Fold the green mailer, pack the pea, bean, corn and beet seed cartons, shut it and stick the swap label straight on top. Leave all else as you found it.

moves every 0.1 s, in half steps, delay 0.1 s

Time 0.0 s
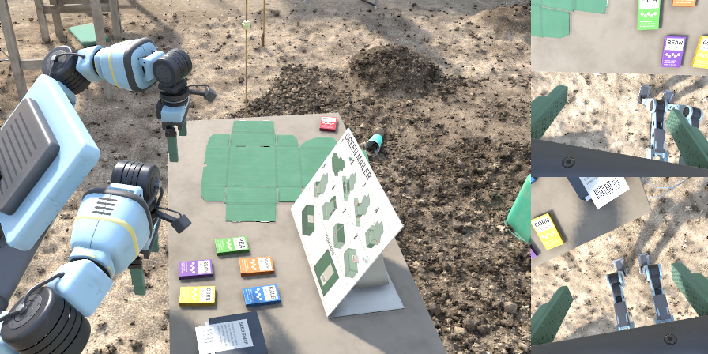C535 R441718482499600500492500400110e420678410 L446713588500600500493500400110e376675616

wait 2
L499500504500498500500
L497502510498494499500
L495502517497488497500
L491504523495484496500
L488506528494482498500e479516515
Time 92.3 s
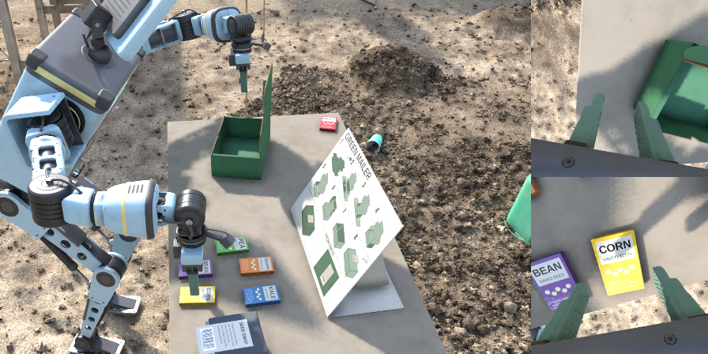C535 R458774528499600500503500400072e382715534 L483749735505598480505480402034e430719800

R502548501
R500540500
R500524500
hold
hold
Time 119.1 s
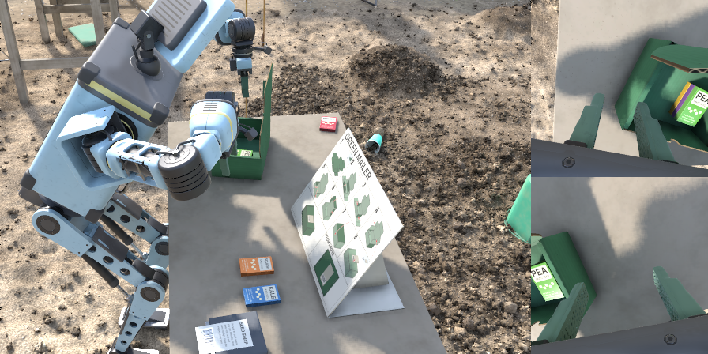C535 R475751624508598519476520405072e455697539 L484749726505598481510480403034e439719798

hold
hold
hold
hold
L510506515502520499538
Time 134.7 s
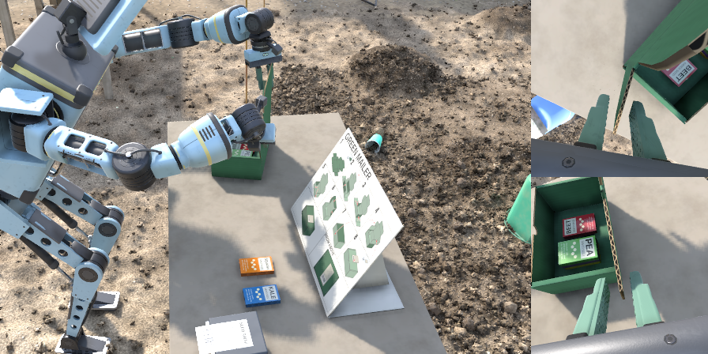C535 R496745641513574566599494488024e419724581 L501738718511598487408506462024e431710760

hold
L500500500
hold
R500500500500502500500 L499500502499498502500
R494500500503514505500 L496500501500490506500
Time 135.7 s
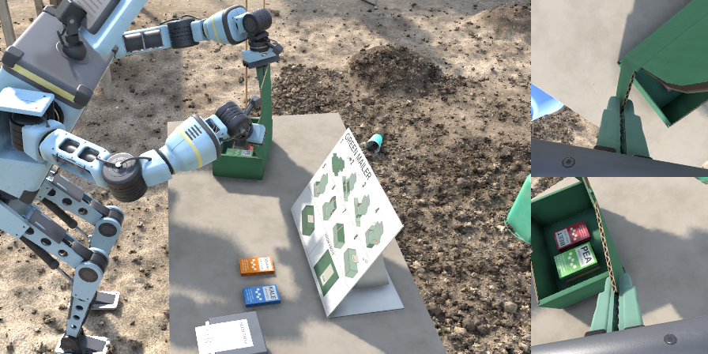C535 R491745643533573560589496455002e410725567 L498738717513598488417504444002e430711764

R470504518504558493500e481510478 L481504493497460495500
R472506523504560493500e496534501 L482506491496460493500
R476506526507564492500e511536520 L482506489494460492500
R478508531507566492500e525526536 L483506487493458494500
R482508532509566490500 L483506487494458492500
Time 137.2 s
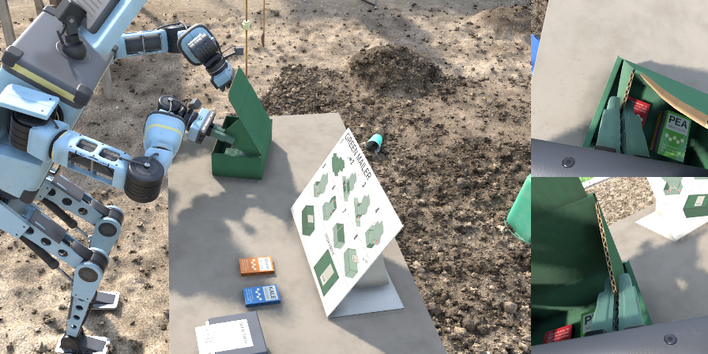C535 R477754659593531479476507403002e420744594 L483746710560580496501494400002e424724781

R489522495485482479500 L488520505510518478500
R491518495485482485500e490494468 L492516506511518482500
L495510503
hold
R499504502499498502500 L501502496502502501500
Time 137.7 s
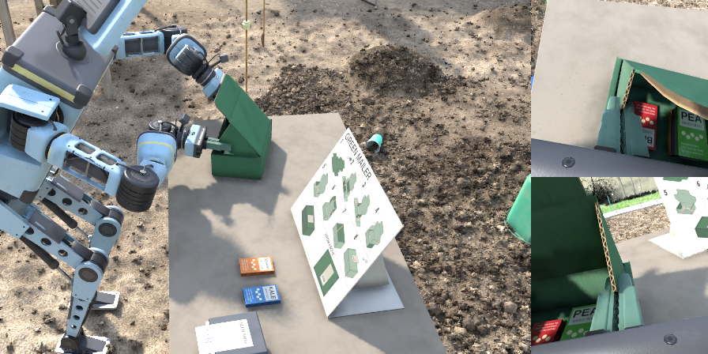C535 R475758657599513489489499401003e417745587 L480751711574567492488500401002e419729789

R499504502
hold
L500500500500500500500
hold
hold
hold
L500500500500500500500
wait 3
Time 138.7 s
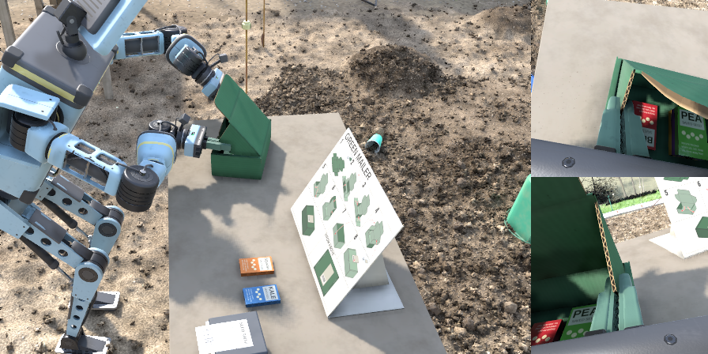C535 R475758657599513489489499401002e417745587 L480751712574567491489500401002e419729789

L500500500500500500540
L500500500500500500540
L501500498500500500540
L502500501500500500540
L502500501500500500527
hold
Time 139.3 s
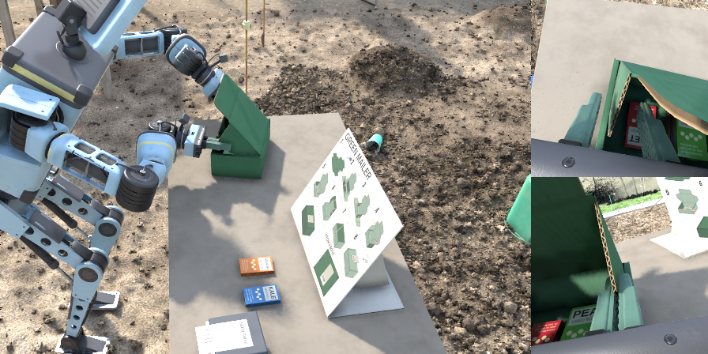C535 R474758657599513490490499401002e417745587 L480751711574567491488500401047e419729789

L498500499
L484486504504504501500
L468470510
L469462537
L481466574500502500500
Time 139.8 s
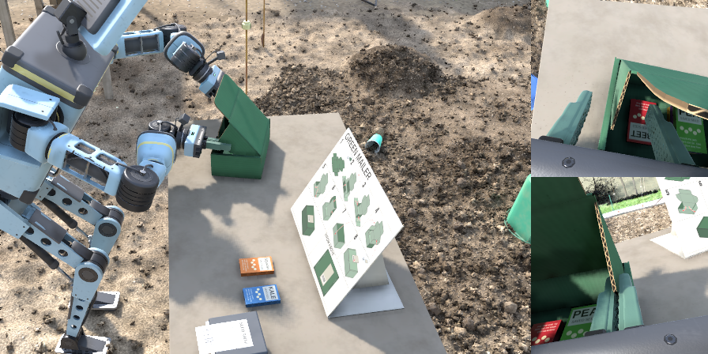C535 R474758657599513490490499401002e417745587 L476748712574567491487501401060e418727791

L498468601501506502500e431478582
L510470609507512504500e426472575
L517460565518530511500
L518448509528552518500
L520438475535564523500
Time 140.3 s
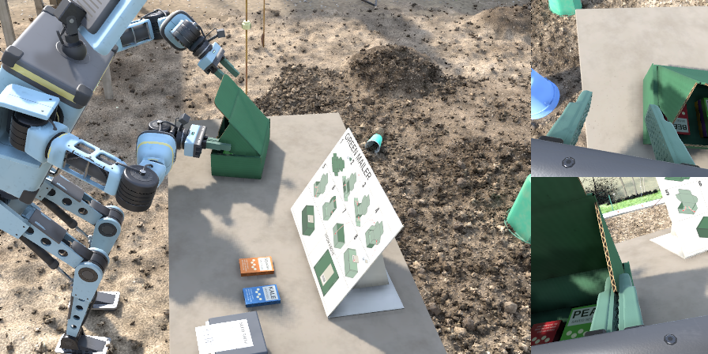C535 R474758658599513489489499401002e417745587 L476738734570571487475507403060e403721807

L519438470536566525500
L517438470536566525500
L516442467535566523500
L513456441535564523500
L511474412535562523500
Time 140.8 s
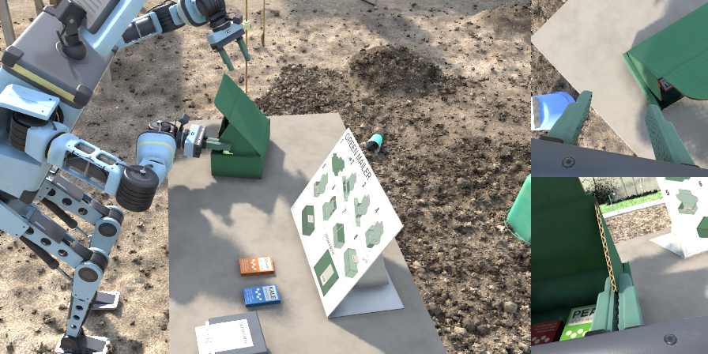C535 R474758658599513490490499401002e417745587 L480721727540589479422521441060e416708792

L511488389534560520500
L511496382530556519500e541454351
L508502386526548518500e522448352
L506504393523542515500e506458356
L502514405518532509500e499480373
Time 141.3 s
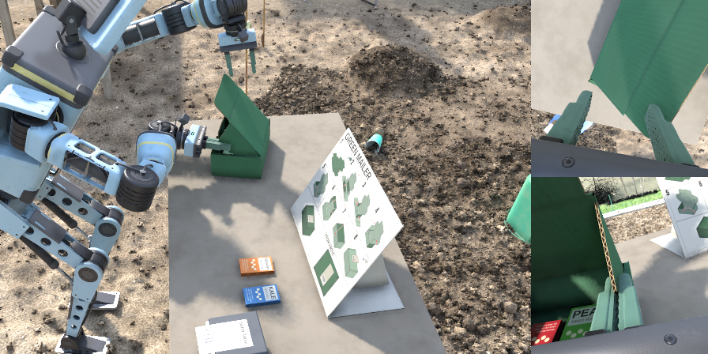C535 R474758658599512490490499401002e417745587 L483717699512599492401512496060e429695755

L490534412510518503500e499506416
L478550433502508494500e507522477
L470554468498502487500
L468552497497498482500
L474560505495498474500
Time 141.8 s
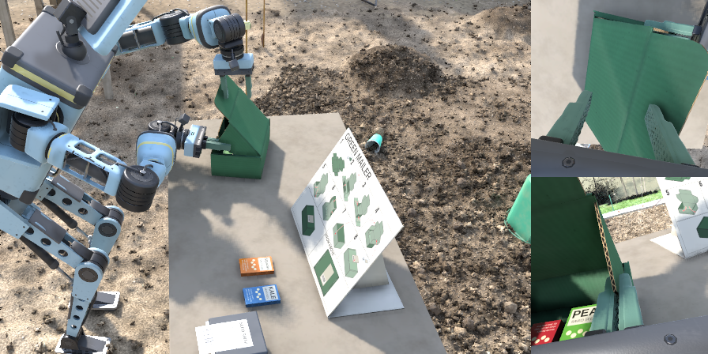C535 R474758658599512490490499401002e417745587 L479727679512599499402512513060e430696739

L486574504496500470500
L510570501497502474500
L525556499498500485500
L521536498498500493500
hold
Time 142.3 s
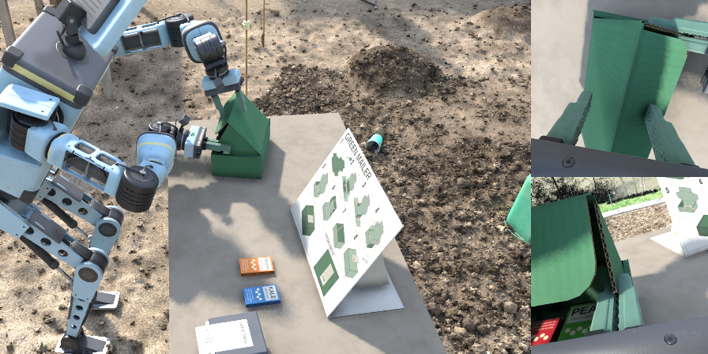C535 R475759657599514490490499401002e417745587 L478742679533594496406533512060e432705751

L506506502
hold
L506504502501498498474
L510510501500498500500
L516512501499500502500
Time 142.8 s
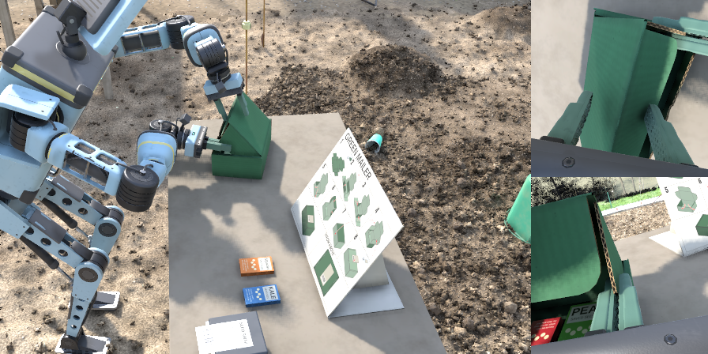C535 R475758657598514489489499401002e417745587 L478743679533594497406533512052e432705751

L514506502
L508504502500498500497
hold
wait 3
R500500500500500500500
hold
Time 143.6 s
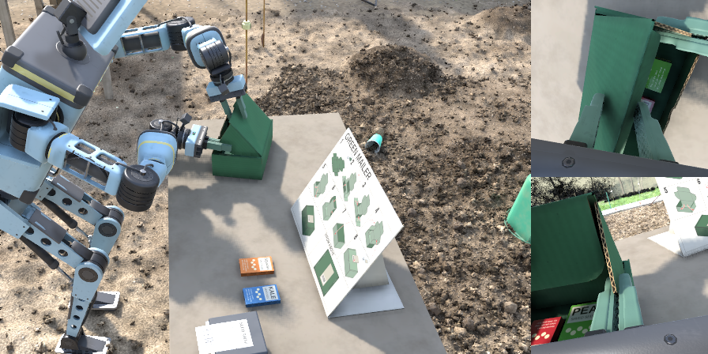C535 R475758657598514488488498401002e417745587 L480744679532595496406532512034e432706750

hold
hold
R500500500500500500516
hold
hold
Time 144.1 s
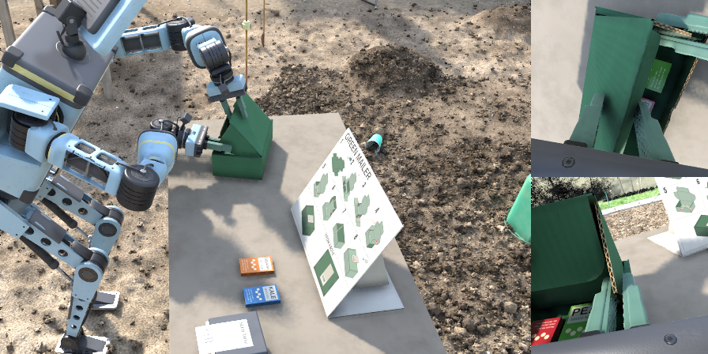C535 R475758657598515488488498401016e417745587 L480744679532595496406532512034e432706750

R500502500
R487500502501498498500
R457494506501496496500
R438488490e494502486
R446482449502500501500e480488448
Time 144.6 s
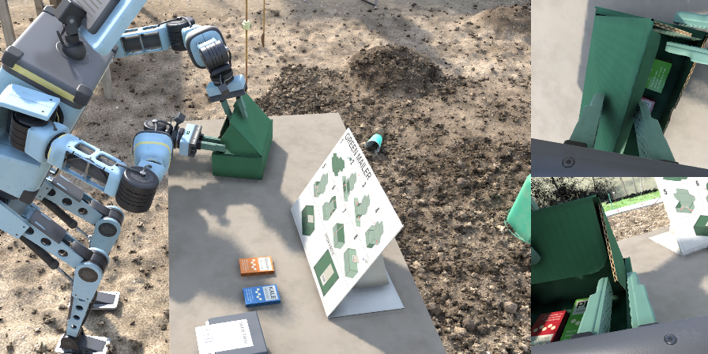C535 R469757658599513490490499401018e417746587 L480744679532595496406532512034e432706750

R470480423509498511500e464478417
R496480434526494532500e460470416
R511480462542492550500e464466429 L501502502500500500500
R515478477547490555500e467464441
R513480485546488557500e469470449 L501504502499500498500
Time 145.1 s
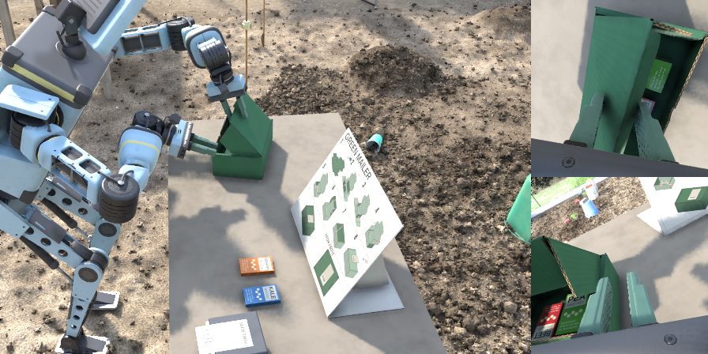C535 R465752644592540500492519402018e409740569 L480744679532595496406532512035e432706750

R516482501545480559500e475500472 L493514502498500485500
R524486519541470560500e489520495 L484526504496500470500
R529494537535460558500e510516517 L482534503496500463500
R533494551532452555500 L482536503496500463500
R534494556529450550500 L485536502495500465500
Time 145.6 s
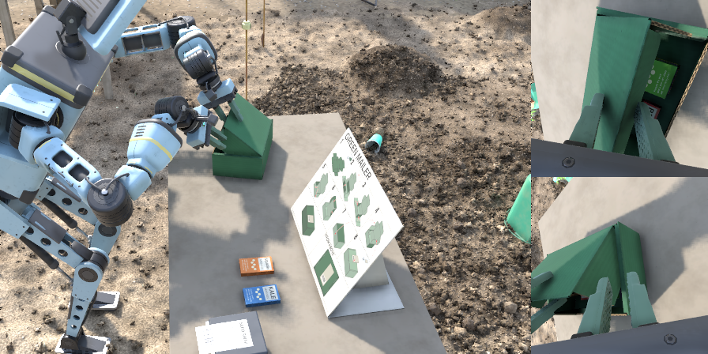C535 R471748648554574541497550414018e405739564 L477749679552585494416553511035e431708757

R531494553527452545500 L487534502495500467500
R523504550522458538500 L489534501495500467500
R514516552518468530500 L489534501495500467500
R505530547511480520500 L492526500496500476500
R497536539
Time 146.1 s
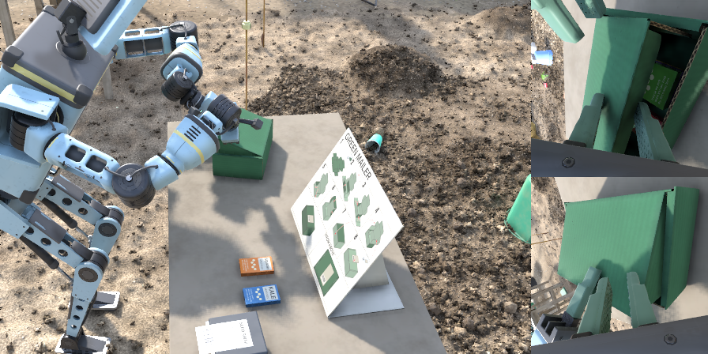C535 R477749662505572569506569427018e416739581 L474758680576565491436576508035e431715761

R493528523 L498504499
R495512509
hold
R499504502
L501498498500502500513
hold
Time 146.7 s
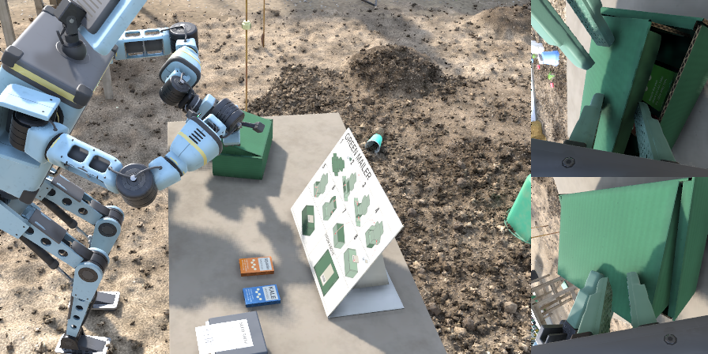C535 R476753666503572569506569428018e417741585 L473758680577563491437578508035e431716761

hold
L502500501
hold
L491490504
L472474504
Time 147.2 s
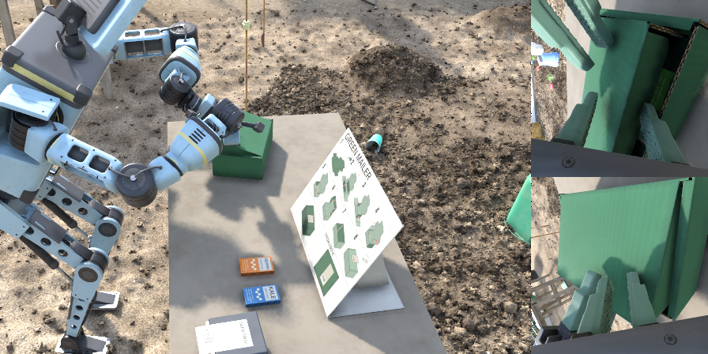C535 R476753666503572569506569428019e417741585 L473758680577563491437577509048e431716762

R498512501 L460458509e497472512
R494526500 L454454516e494466513
R492534500 L461454541e486468540
R490532499 L480454575
R489534501 L493456598
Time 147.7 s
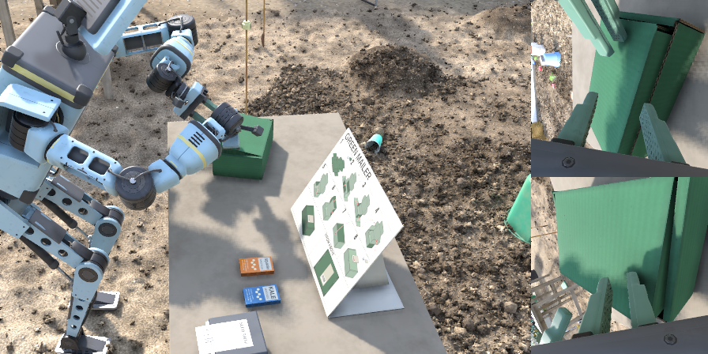C535 R475757667503572570506569428018e416744585 L463748684577563490438578509048e429710766

R489530501 L496456601
R492524500 L497462591
L498470572e452486572
L500480544
L501492519
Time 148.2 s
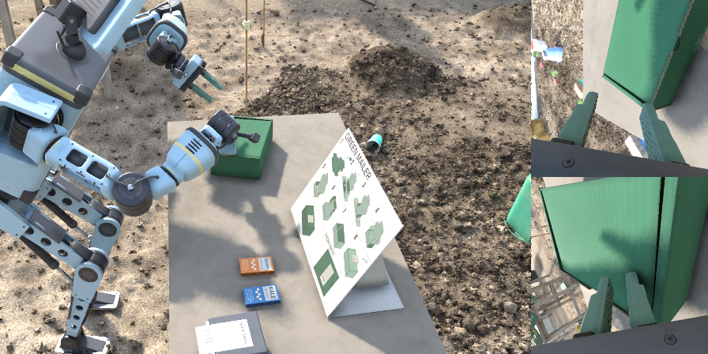C535 R474762667504571570506570428017e414747583 L461738708577563490438578508048e417706791

L501500502
hold
hold
hold
R498480499 L514504508490486512500
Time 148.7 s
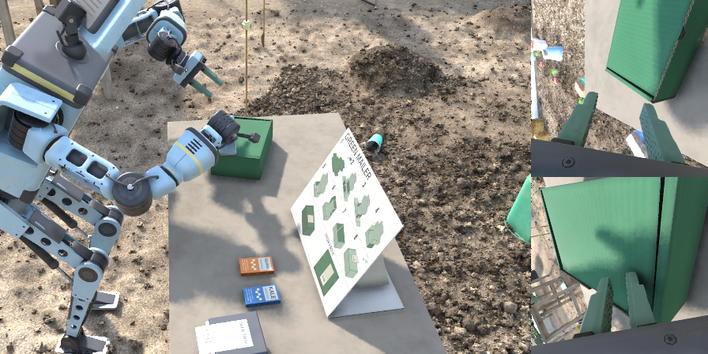C535 R474762667504571570506570429017e414747583 L461737711577563490437578508048e415705793

R499450496 L529508517478472525500
R503422484492502498500 L541510524471462535500
R504422464482504497500 L544510527467456541500
R509442426465508492500e507424475 L546510528464454544500
R512468395451510490500 L547512526464454544500
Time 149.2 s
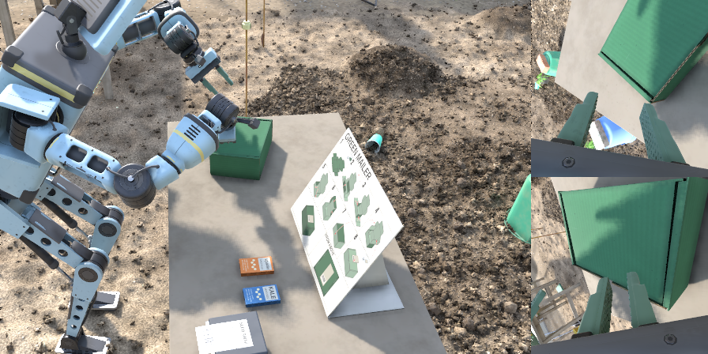C535 R474748663505576565506564424018e417738583 L469739715562579495423559476048e416707792

R512480395453510491500 L547510526467454542500
R509486419465508492500 L545508523467454542500
R507494454481504494500 L545508523464452544500e514506481
R502500486492502498500 L548508522464452544500
L548506522465454542500
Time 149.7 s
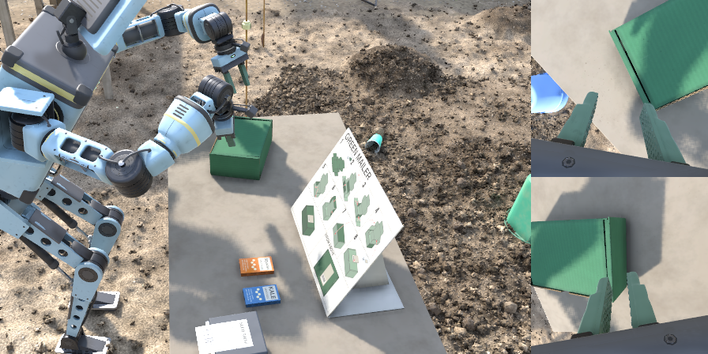C535 R476743641516592535503535406018e416725576 L482741722529595485429510430048e419710788

L546506522467456541500
L539502517472460533500
R500500500 L530502513478470527500
L517502507487484515500
hold
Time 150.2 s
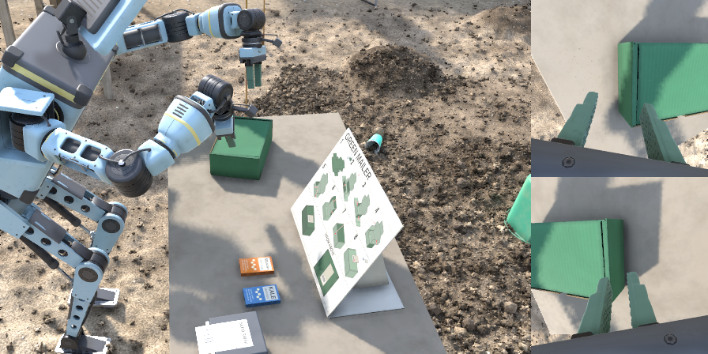C535 R476743641516593534503534406018e416725576 L493742727504593463466466412048e424713780

hold
hold
L501500502 B501500499
B508497489
B519492472
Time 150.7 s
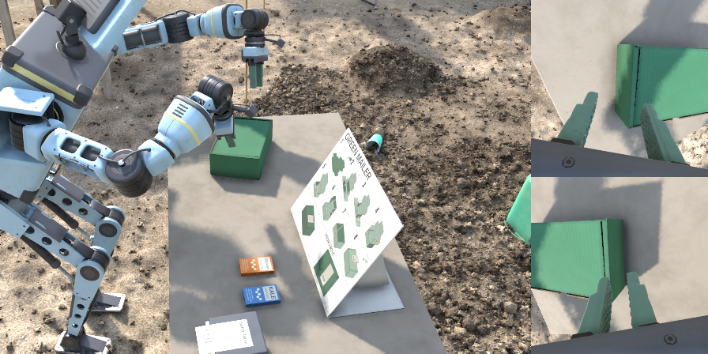C535 R476743641516593534503534406018e416725576 L493742727504592462466466412048e425713780

B531486455
B539482445
B541482443
B536484449
B525489463
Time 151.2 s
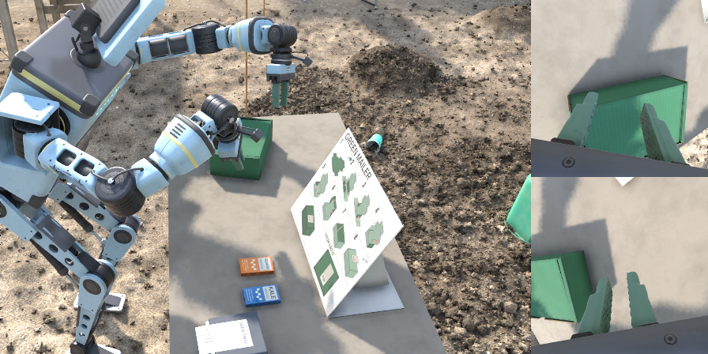C535 R484743604522593531486534407018e412725549 L517742686497593462451466420048e461713747

B512495482
hold
hold
hold
hold
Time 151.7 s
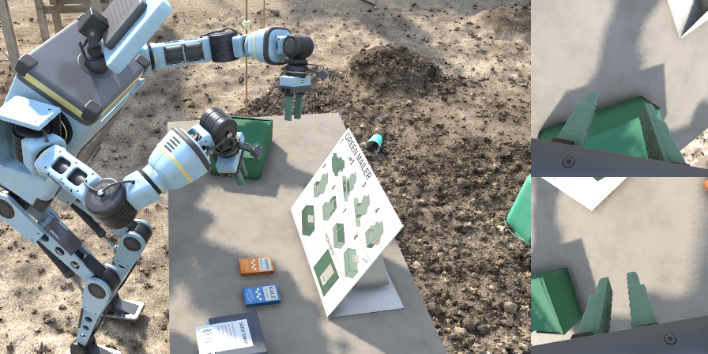C535 R485743595524593529481534408018e411725545 L521742675495593462447466422048e466713742

hold
hold
hold
R490498468505508497518 L482500532500496500460
R480496432507518496500 L464500567500492500460
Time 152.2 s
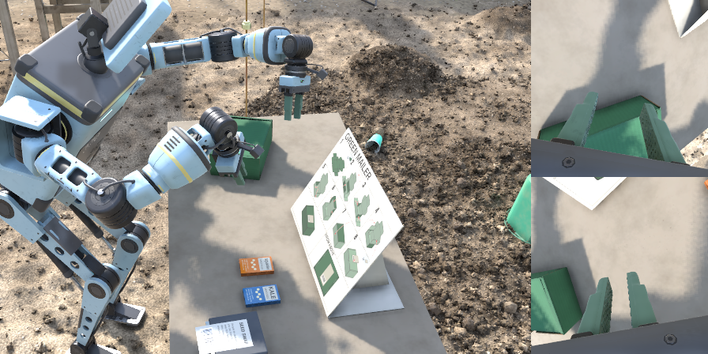C535 R485743594524592530481534408018e409726544 L521742675495593462447466422048e465714745

R471494404510524495500 L449498596500488500460
R467492391512526493500 L441498610500486500500
R465494382514530494500 L440498616500484500500
R465494382514530494500e411502447 L440500616499484502500e425502607
R465494382515530492500 L438500615501486502500
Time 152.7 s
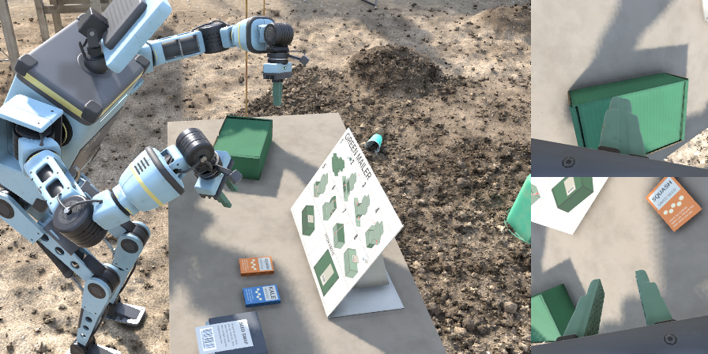C535 R477741569535588532464544418036e393729531 L508742700500593462456466417000e455717770

R465494382513528491500 L440498614501486502500
R465494382512528493500 L449498598499488502500
R467494382514530494500 L459500576499492502500
R468494380514530494500 L478500541502496501500
R466494380512530493500
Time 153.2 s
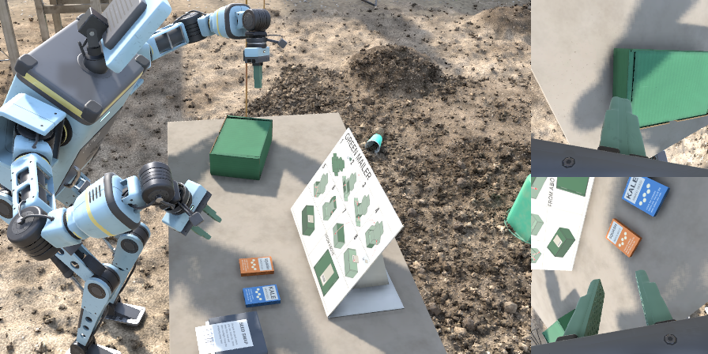C535 R467739534552580531446558440036e368729521 L493742728504593462467466412000e433717792

R466494380512530493500
R466494380512530493500e457486492
R466494380512530493500e464484494
R463492381514530494500
R464494379514530494500
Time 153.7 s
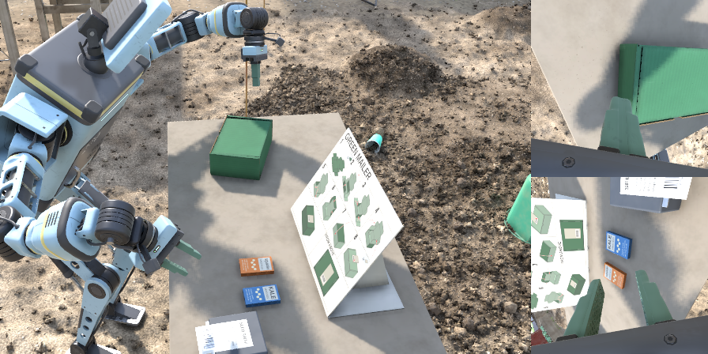C535 R459737505563573525437567461036e359726519 L493742728504593463467466412000e433717792

R471500383512528493500 L500502500
R503528411510524495500
R534556445506518495500
R552566480502510499500
R550556500
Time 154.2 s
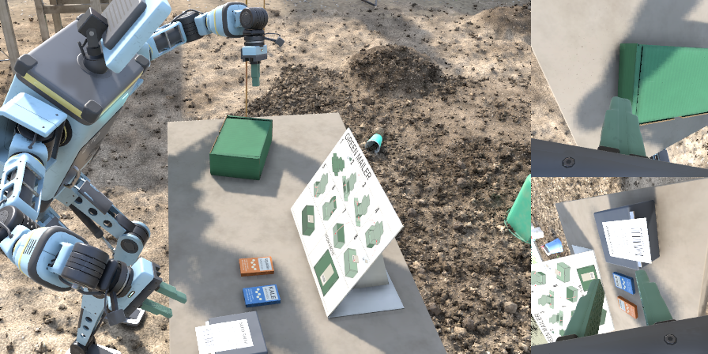C535 R456742479572567517435574484036e363727520 L493742728504593463467466412000e433717792

R531532507
hold
hold
hold
hold
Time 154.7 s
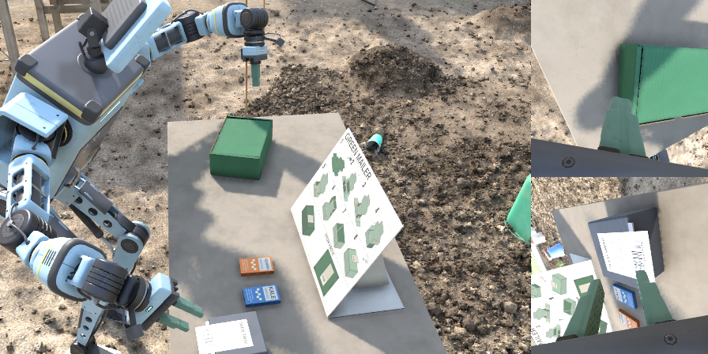C535 R463750479572567516435574486036e368730521 L493742728504593463467466412000e433717792

hold
hold
L498500501
hold
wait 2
R492518498503500482500
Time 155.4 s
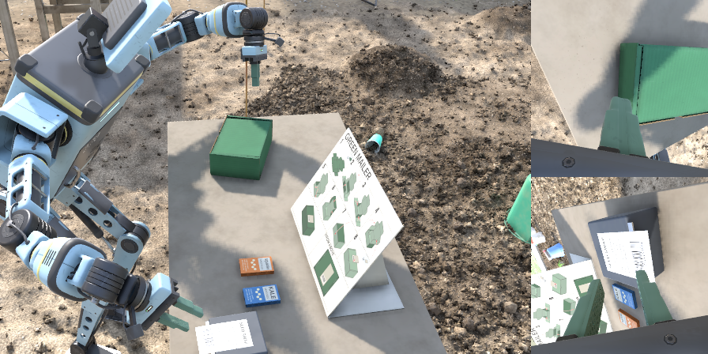C535 R463750479572567516434574485036e368730521 L493742728504593463467466412000e432717792

R485534496509498463500
R477542491511498453500e434538498
R477544491512500451500e445542503
R487544494511502453500
R508546502510500457500
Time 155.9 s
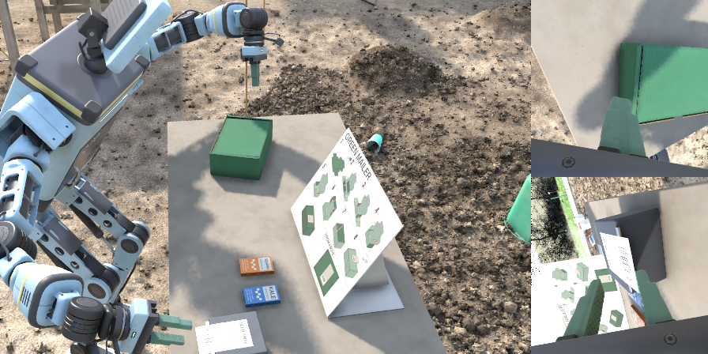C535 R459759478591536521464593492036e356739521 L492742728504593463467466412000e432717792

R526538505507500469500
R535522508503500484500
R539506509
R538502511500500500500
R529500508
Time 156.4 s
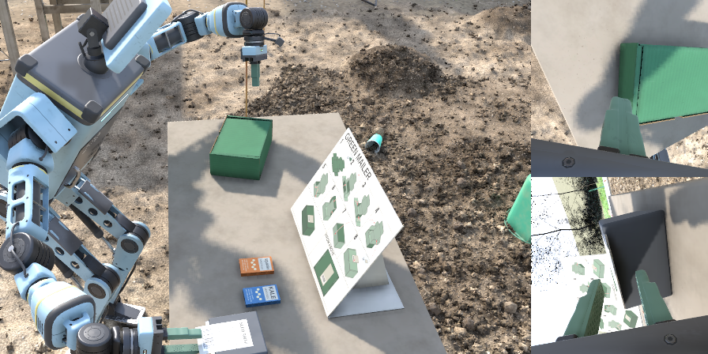C535 R466766479596517522483598496036e363750526 L493742728504593463467466412000e432717792

R514500502
hold
hold
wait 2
R500500500500500500464
hold
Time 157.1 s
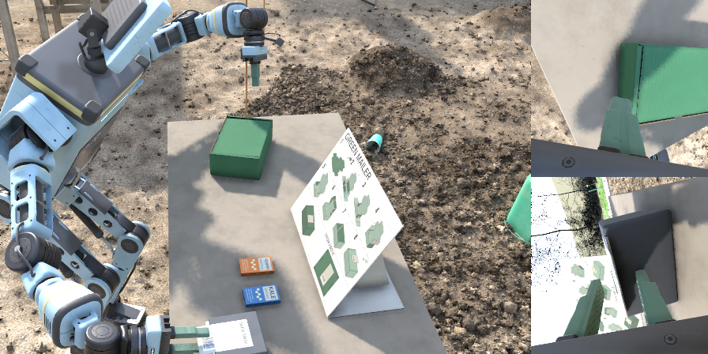C535 R469766480596518522483598496036e366750526 L493742728504593463467466412000e432717792

hold
hold
hold
hold
hold
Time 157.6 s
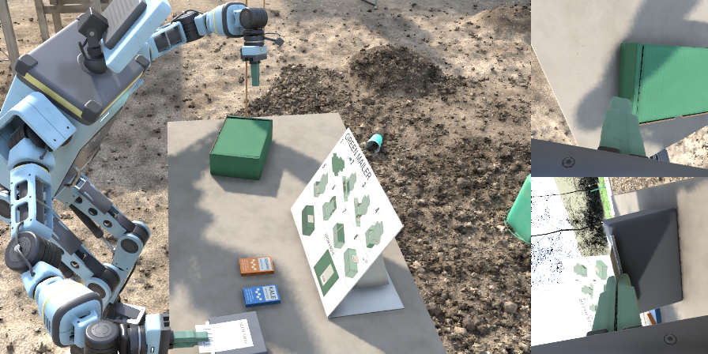C535 R469764480596516521484599497000e366750526 L492742728504593463467466412000e432717792

hold
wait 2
R496510501
R486506498
R473500494
R459488492
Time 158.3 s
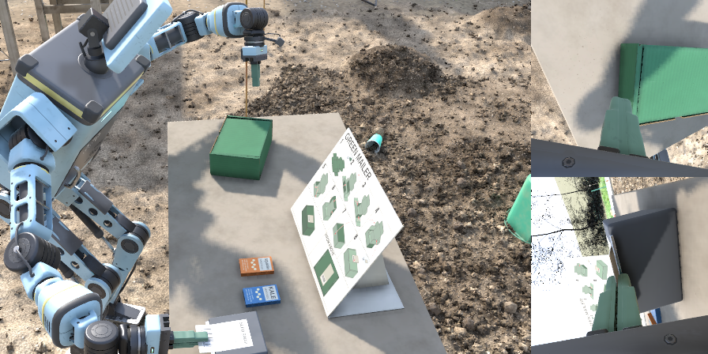C535 R467764480596516521484599497000e364750526 L493742728504593463467466412000e432717792

R455476489499500502500
R459466490
R459460490
R459446490
R463432491
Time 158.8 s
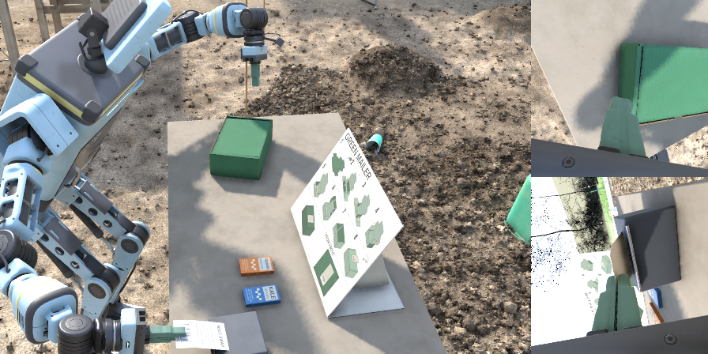C535 R457756477596517521483598496000e354746523 L493742728504593463467466412000e432717792

R473426494
R482432497
R492456498
R498484499
hold
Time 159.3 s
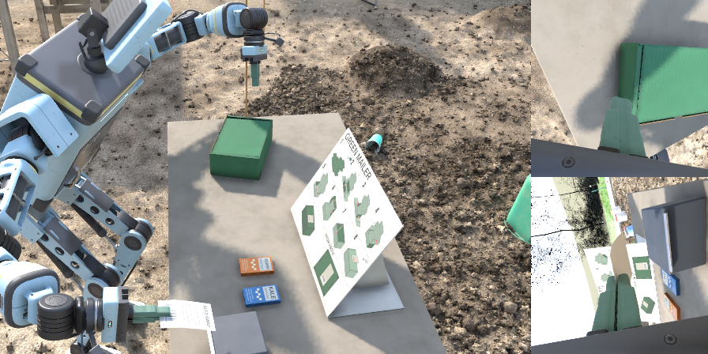C535 R451741476596518521483598496000e347738521 L493742728504593463467466412000e432717792

hold
hold
B499502500
B497506498
B495510497
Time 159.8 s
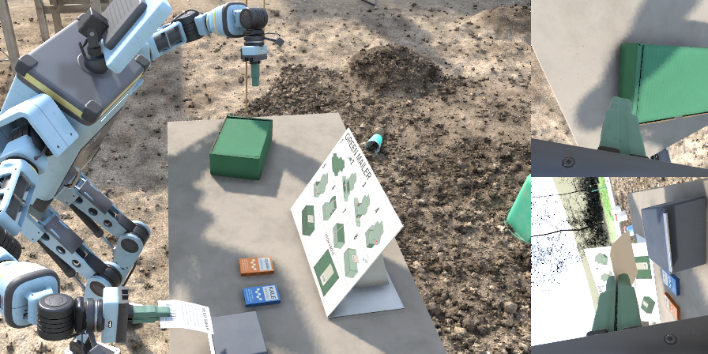C535 R451741476596517521483598496000e347738521 L493742729504593463467467412000e432717792

B493514496
B491518495
B490522494
B488525493
B487528492
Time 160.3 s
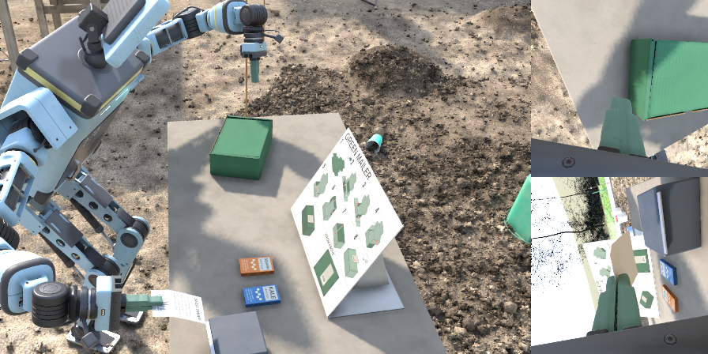C535 R445741486597517519483598497000e342738533 L492742737503593463465467413000e433717803

B486531491
B485533490
B483535490
B483537490
B482538489
